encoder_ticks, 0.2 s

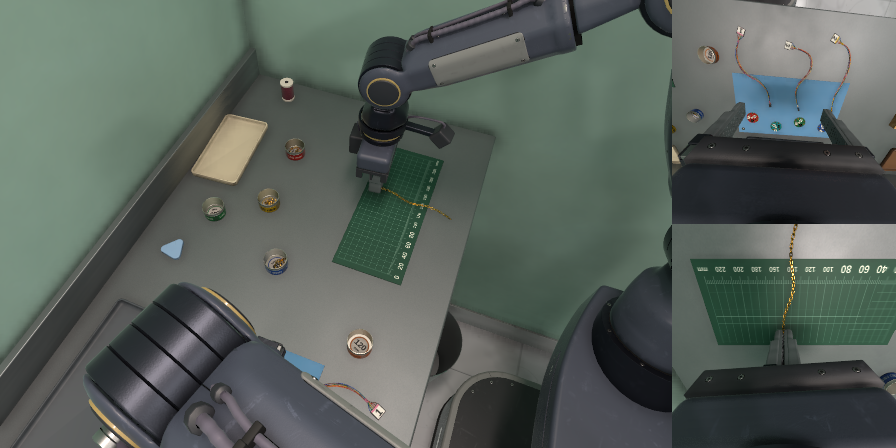R joints -2 34 -4 87 -20 60 4, 518 -249 14, 0 0 -100, -9 100 0, 1. L joints -14 27 -3 77 -19 82 15, 507 188 153, 0 0 -100, 0 100 0, 110. Torso joints 376. Camera 402 225 622, 20 -51 -83, -93 -37 0
2022,2434,1997,3037,1817,2733,2091,1,1884,2352,2014,2919,1837,2976,2221,110,376

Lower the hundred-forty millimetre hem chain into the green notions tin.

2020,2423,1998,3050,1817,2729,2091,0,1884,2351,2014,2919,1837,2975,2221,110,376
